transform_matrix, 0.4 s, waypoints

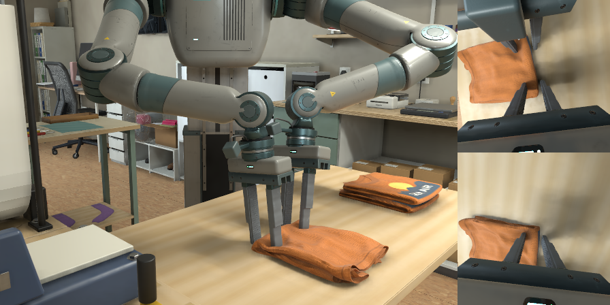R 609 79 17, 11 10 -99, -73 -67 -15, 43. L 527 154 20, 28 -9 -96, -73 -67 -15, 37. Base. Camera 1432 -39 388, -97 5 -23, 5 100 0
right matrix: 0.677 -0.728 0.109 0.609 -0.736 -0.669 0.100 0.079 0.000 -0.148 -0.989 0.017; gripper: 0.043
left matrix: 0.629 -0.726 0.277 0.527 -0.735 -0.672 -0.092 0.154 0.253 -0.146 -0.956 0.020; gripper: 0.037
base: 0.000 0.000 0.000

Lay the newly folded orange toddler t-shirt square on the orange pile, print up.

right matrix: 0.677 -0.730 0.099 0.614 -0.736 -0.671 0.091 0.083 0.000 -0.135 -0.991 0.014; gripper: 0.031
left matrix: 0.627 -0.728 0.277 0.531 -0.736 -0.670 -0.095 0.157 0.255 -0.144 -0.956 0.017; gripper: 0.027
base: 0.000 0.000 0.001
